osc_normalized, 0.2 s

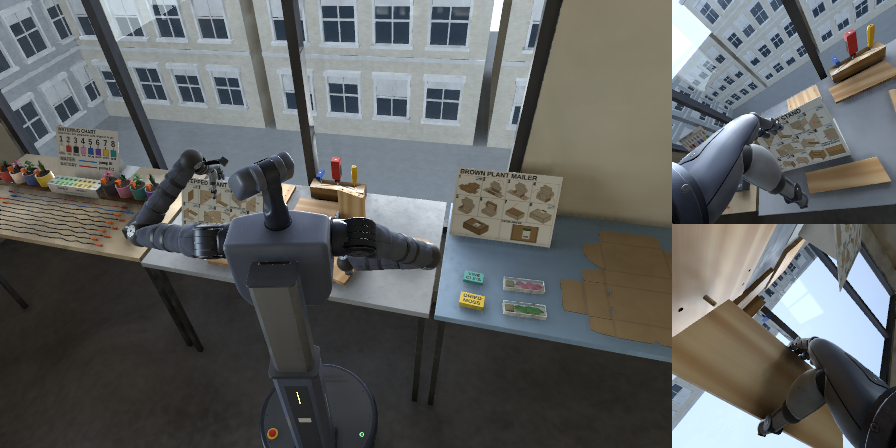R 476 -183 985, 84 -54 6, 54 84 -2, 96, tips 17 -16 121, 22 110 121, 5 110 124, -11 109 121, -28 103 103. L 445 315 1223, 0 0 -100, -100 0 0, 96, tips 15 12 123, 21 -106 124, 4 -106 125, -13 -107 122, -28 -104 102. Base. Camera -882 -270 2225, 74 8 -67, 4 -100 -8

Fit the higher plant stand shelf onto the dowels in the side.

[0.005, 0.006, -0.029, -0.003, -0.018, 0.000, -1.00, 0.000, 0.000, 0.000, 0.000, 0.000, 0.000, 0.000, 0.000, 0.000, 0.000, 0.000, 0.000, 0.000, 0.000, 0.000, 0.000, 0.000, 0.000, 0.000, 0.000, 0.000, -1.00, 0.000, 0.000, 0.000, 0.000, 0.000, 0.000, 0.000, 0.000, 0.000, 0.000, 0.000, 0.000, 0.000, 0.000, 0.000, 0.000, 0.000, 0.000]
